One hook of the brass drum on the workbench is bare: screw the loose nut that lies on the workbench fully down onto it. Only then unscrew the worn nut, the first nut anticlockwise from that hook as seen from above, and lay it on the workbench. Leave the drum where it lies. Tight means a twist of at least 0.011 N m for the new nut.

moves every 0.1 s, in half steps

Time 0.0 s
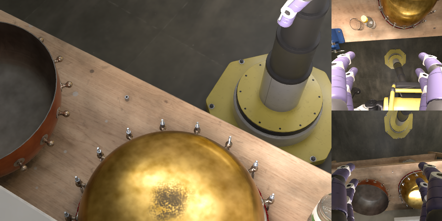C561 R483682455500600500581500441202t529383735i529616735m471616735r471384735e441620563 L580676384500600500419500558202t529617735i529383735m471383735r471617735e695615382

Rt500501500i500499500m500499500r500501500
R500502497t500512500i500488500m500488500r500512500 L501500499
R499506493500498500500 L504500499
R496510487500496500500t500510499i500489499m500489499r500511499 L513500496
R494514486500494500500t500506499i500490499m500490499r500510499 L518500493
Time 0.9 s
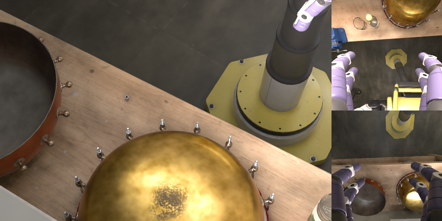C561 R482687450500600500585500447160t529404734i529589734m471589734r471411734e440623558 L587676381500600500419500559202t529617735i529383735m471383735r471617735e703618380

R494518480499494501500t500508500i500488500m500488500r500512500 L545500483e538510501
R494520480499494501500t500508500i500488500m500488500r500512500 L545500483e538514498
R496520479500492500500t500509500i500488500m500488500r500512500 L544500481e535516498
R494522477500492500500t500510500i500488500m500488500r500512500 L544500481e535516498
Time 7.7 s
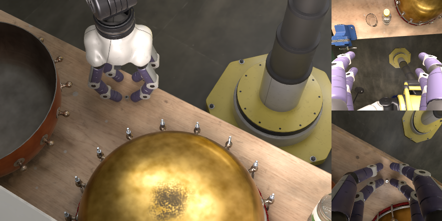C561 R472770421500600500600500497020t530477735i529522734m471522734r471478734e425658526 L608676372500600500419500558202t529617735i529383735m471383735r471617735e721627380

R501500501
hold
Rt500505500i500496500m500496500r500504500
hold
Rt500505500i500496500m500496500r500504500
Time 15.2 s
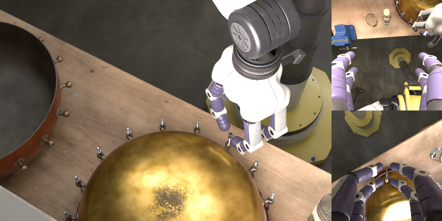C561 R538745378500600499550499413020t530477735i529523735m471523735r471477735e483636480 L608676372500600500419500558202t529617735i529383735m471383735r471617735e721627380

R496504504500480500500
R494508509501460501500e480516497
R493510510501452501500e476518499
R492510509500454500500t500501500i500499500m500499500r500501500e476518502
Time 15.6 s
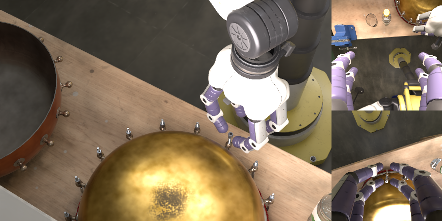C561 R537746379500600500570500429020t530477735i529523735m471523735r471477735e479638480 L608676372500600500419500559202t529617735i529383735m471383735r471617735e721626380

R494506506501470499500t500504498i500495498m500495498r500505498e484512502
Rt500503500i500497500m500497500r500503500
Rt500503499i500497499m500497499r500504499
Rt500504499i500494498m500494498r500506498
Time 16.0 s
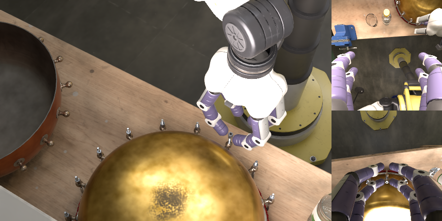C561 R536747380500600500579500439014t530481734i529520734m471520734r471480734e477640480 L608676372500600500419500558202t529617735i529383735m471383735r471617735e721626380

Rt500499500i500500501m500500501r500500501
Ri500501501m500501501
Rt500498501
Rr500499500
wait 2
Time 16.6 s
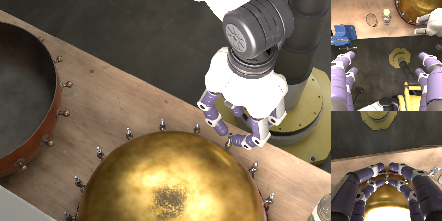C561 R536747380500600500579500438013t530480734i529519734m471519734r471480735e477640480 L608676372500600500419500558202t529617735i529383735m471383735r471617735e721626380

R501500490
R504502484
R510502498
R516500518
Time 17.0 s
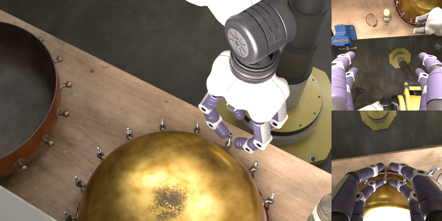C561 R537747379500600501579500438013t530480734i529519734m471519734r471478735e478641478 L608676372500600500419500558202t529617735i529383735m471383735r471617735e721626380

R524498518r500503499
R528500505
R527502498r500504499e518496493
R516502504
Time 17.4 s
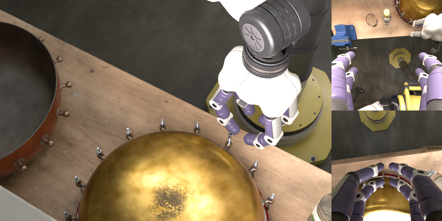C561 R543747381500600500579500438013t530480734i529519734m471519734r471480734e480639478 L608676372500600500419500558202t529617735i529383735m471383735r471617735e721626380

R473500530
R438500546r500500501e441486549
R454500519r500499500
R493498479
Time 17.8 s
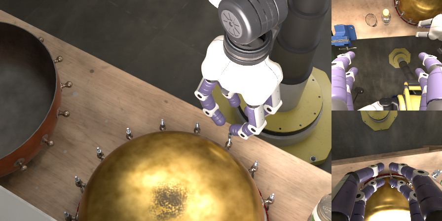C561 R535747386501600499579499438013t530480734i529520734m471520734r471481735e473637484 L608676373500600500419500559202t529617735i529383735m471383735r471617735e721627379

R501500459r500499500
R487500462
R494502475
R513500481e520498488
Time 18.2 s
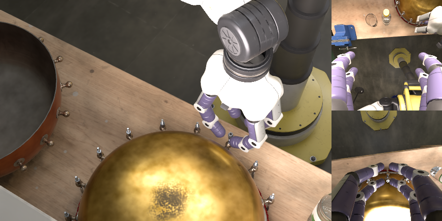C561 R535747379501600501579500438013t530480734i529520734m471520735r471480735e476642479 L608676373500600500419500559202t529617735i529383735m471383735r471617735e721627380

R524500498
R523500517
R524500518
R528498505r500503499
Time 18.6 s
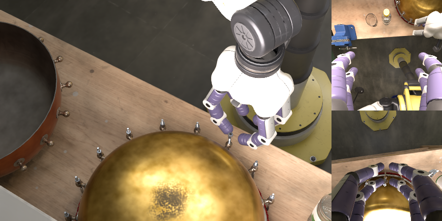C561 R540747381500600500579500438013t530480734i529520734m471520735r471478735e478640479 L608676373500600500419500558202t529617735i529383735m471383735r471617735e721627379

R530500498r500503499
R516502504r500504499
R472502529r500503499e473486527
R437500547r500500499e444482549
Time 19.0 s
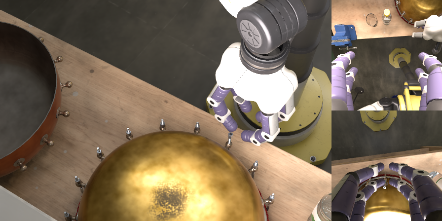C561 R539748384499600500579501438013t530481734i529520734m471520735r471482734e479638480 L609676372500600500419500558202t529617735i529383735m471383735r471617735e721627380

R455498520r500499500
R493498479
R502500458
R488500461
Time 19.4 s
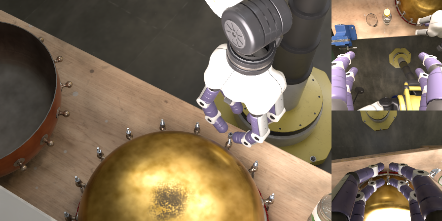C561 R535747381500600500579500439013t530480734i529520734m471521735r471480734e475640481 L609676372500600500419500558202t529617735i529383735m471383735r471617735e721626380

R493502473
R513502481e521502487
R523500500e517488500
R523500517
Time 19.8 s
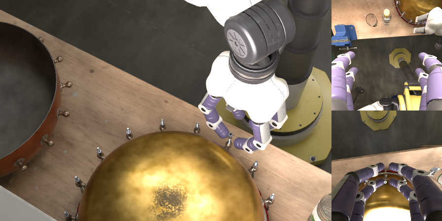C561 R537747379500600501579500438013t530480734i529520734m471520735r471478735e478641478 L608676372500600500419500559202t529617735i529383735m471383735r471617735e720626380

R526498517
R530500504
R530500498
R516502504r500503499
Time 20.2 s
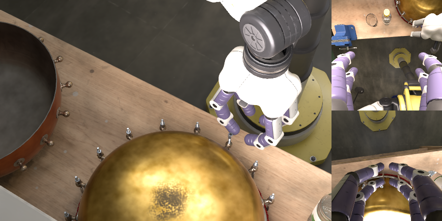C561 R543747381500600500579500438013t530480734i529520734m471520735r471480735e480640478 L608676372500600500419500558202t529617735i529383735m471383735r471617735e721627380

R473500530e471488527
R437500547r500501500e441484549
R454498519r500499500e462496527
R491500477
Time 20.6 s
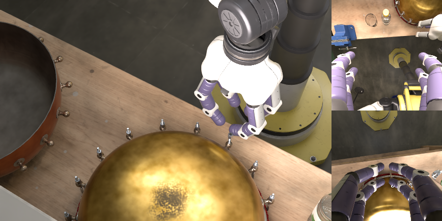C561 R535747386501600499579499438013t530480734i529520734m471520734r471481734e473637484 L608676373500600500419500559202t529617735i529383735m471383735r471617735e721627379

R502502458
R487500462
R494500475
R513500481e521500487
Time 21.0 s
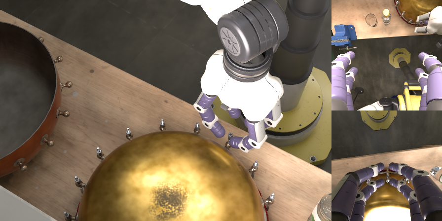C561 R535747379501600501579500438013t530480734i529520734m471520735r471480734e476642479 L608676373500600500419500559202t529617735i529383735m471383735r471617735e721627379

R524500498
R523500517
R523500517r500502500
R528500505
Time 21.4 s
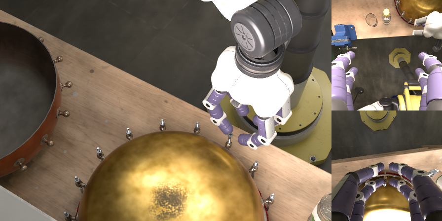C561 R540747381500600500579500438013t530480734i529520734m471520735r471478735e478640479 L608676373500600500419500559202t529617735i529383735m471383735r471617735e721627379

R530500498r500503500
R516502504r500504499
R473500530e473486527
R437500547r500500499e444482549
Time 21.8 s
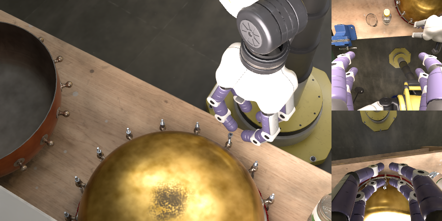C561 R539748384499600500579501438013t530481734i529520734m471520735r471482734e479639480 L609676372500600500419500558202t529617735i529383735m471383735r471617735e721627380

R454498519r500499500
R490500479
R502502458
R488500461
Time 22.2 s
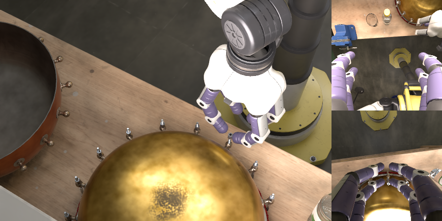C561 R535747381500600500579500439013t530480734i529520734m471521735r471481734e475640481 L609676372500600500419500558202t529617735i529383735m471383735r471617735e721627380

R493500473
R511500483e521500487
R524502501
R523500517
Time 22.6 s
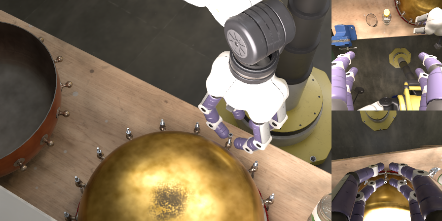C561 R537748379500600501579500438013t530480734i529520734m471520735r471478735e478641478 L608676372500600500419500559202t529617735i529383735m471383735r471617735e720627379

R524498515
R530498504
R530502498
R516502504r500503499e508494500
